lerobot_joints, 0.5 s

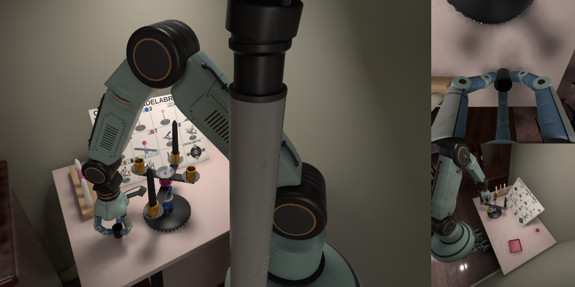R joints -28 36 113 -9 24 -101, 377 218 52, 0 0 -100, -74 67 0, 24, tips 0 -21 146, 18 10 146, -17 9 145. Torso joints 273. Base. Camera -165 403 769, 54 -59 -59, -70 -71 7
{"j1.pos": -28.2, "j2.pos": 36.2, "j3.pos": 113.0, "j4.pos": -9.5, "j5.pos": 23.9, "j6.pos": -101.2, "grip.pos": 17, "thumb_x.pos": 0.0, "thumb_y.pos": -20.5, "thumb_z.pos": 145.5, "index_x.pos": 18.1, "index_y.pos": 9.7, "index_z.pos": 145.6, "middle_x.pos": -16.9, "middle_y.pos": 9.3, "middle_z.pos": 145.5, "t1.pos": 273.3, "forward.pos": 0.0, "left.pos": 0.0, "turn_left.pos": 0.0}

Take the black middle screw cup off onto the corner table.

{"j1.pos": -27.9, "j2.pos": 39.1, "j3.pos": 112.7, "j4.pos": -10.2, "j5.pos": 20.9, "j6.pos": -99.6, "grip.pos": 7, "thumb_x.pos": 0.0, "thumb_y.pos": -10.5, "thumb_z.pos": 141.0, "index_x.pos": 5.6, "index_y.pos": 2.7, "index_z.pos": 139.6, "middle_x.pos": -5.4, "middle_y.pos": 2.8, "middle_z.pos": 139.5, "t1.pos": 273.4, "forward.pos": 0.0, "left.pos": 0.0, "turn_left.pos": 0.0}
